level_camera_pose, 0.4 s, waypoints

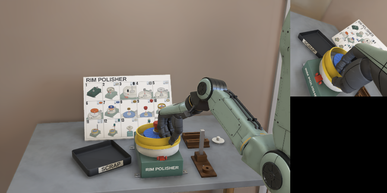R 86 509 991, -7 99 11, -68 -13 72, 6, tips 21 44 148, 28 71 151, 5 67 149, -16 68 146. Base. Camera 643, 0 34 94, 100 -1 0
R521627498493599511432487572006t500500500i500500500m500500500r500500500 B500500500

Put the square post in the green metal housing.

R521614498493599511432487572014t499496501i500501499m500504500r500504500
